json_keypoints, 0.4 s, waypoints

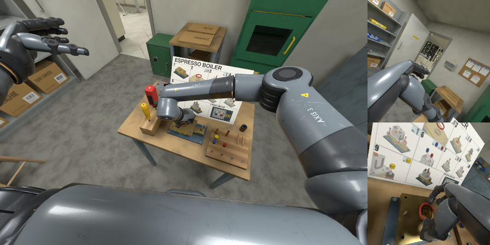R 487 37 887, -2 3 -100, 69 -72 -3, 21, tips 17 20 108, 26 72 109, 6 44 67, -13 41 60. L 450 332 1294, 78 -56 -28, -62 -76 -21, 96, tips 17 13 122, 29 -106 123, 6 -107 125, -18 -107 121. Base. Head 5 56. Camera 121 7 1435, 56 5 -83, 9 -100 0
{"right": {"points": [489.1, 33.9, 1006.8, 472.7, 52.0, 887.5, 501.2, 22.1, 886.2], "thumb": [16.8, 20.3, 107.9], "index": [26.2, 71.9, 109.3], "middle": [5.6, 44.4, 66.8], "ring": [-13.3, 41.3, 60.0]}, "left": {"points": [355.9, 399.5, 1326.7, 413.9, 288.4, 1281.4, 485.5, 376.4, 1305.7], "thumb": [16.8, 12.6, 122.0], "index": [29.1, -106.0, 123.5], "middle": [5.6, -106.9, 124.6], "ring": [-18.0, -107.0, 121.0]}, "base": [0.0, 0.0, 0.000], "head": [0.093, 0.977]}

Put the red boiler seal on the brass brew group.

{"right": {"points": [486.8, 28.4, 1000.8, 473.8, 48.0, 882.4, 492.0, 29.1, 880.2], "thumb": [18.1, 24.1, 107.2], "index": [26.3, 68.1, 108.1], "middle": [5.6, 43.6, 68.4], "ring": [-13.3, 41.3, 59.8]}, "left": {"points": [355.6, 398.7, 1327.1, 413.7, 287.7, 1281.7, 485.2, 375.7, 1306.1]}, "base": [0.1, 0.0, 0.000]}
